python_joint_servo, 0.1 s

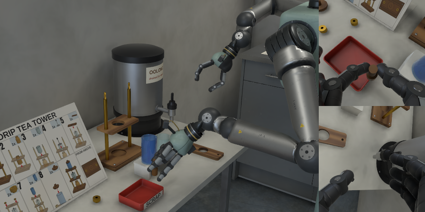R joints 95 42 -100 135 -50 -29 158, 463 -11 1014, 43 48 -76, 83 13 55, 54, tips 0 -37 145, 23 35 146, 0 35 147, -23 35 147. L joints -40 34 7 134 21 -62 128, 406 455 878, 63 41 -66, 54 -84 -1, 7, tips 0 15 144, 23 -79 145, 0 -10 146, -23 -83 144. Torso joints 761. Base. Camera -279 1543 1594, 49 -79 -37, -85 -53 1
right.servo_j([1.662, 0.735, -1.751, 2.360, -0.881, -0.498, 2.749])
right.gripper.move(0.054)
right.move_thumb(0.000, -0.037, 0.145)
right.move_index(0.023, 0.035, 0.146)
right.move_middle(0.000, 0.035, 0.147)
right.move_ring(-0.023, 0.035, 0.147)
left.servo_j([-0.698, 0.596, 0.122, 2.345, 0.362, -1.073, 2.229])
left.gripper.move(0.007)
left.move_thumb(0.000, 0.015, 0.144)
left.move_index(0.023, -0.079, 0.145)
left.move_middle(0.000, -0.010, 0.146)
left.move_ring(-0.023, -0.083, 0.144)
torso.move(0.761)
base.move(0.000, 0.000, 0.000)

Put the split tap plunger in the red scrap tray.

right.servo_j([1.659, 0.735, -1.752, 2.359, -0.879, -0.501, 2.746])
right.move_thumb(0.000, -0.038, 0.144)
right.move_index(0.023, 0.036, 0.146)
left.servo_j([-0.703, 0.582, 0.306, 2.280, 0.008, -1.029, 2.480])
left.gripper.move(0.000)
left.move_thumb(0.000, 0.006, 0.141)
left.move_middle(0.000, 0.005, 0.140)
left.move_ring(-0.023, -0.088, 0.140)
torso.move(0.762)
